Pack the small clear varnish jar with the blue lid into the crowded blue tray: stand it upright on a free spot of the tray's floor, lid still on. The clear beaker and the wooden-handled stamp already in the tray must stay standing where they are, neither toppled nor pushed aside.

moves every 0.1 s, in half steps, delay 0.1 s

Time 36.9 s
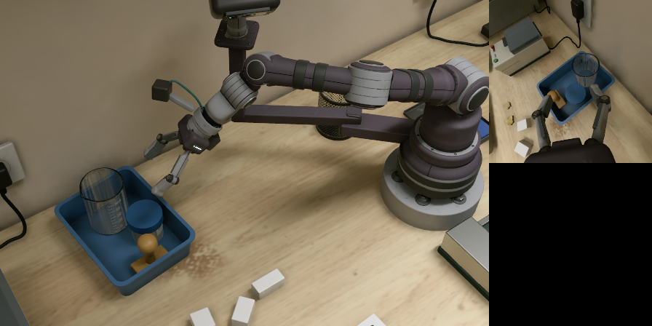C548 R462697424431570483476500597065e538654424

done
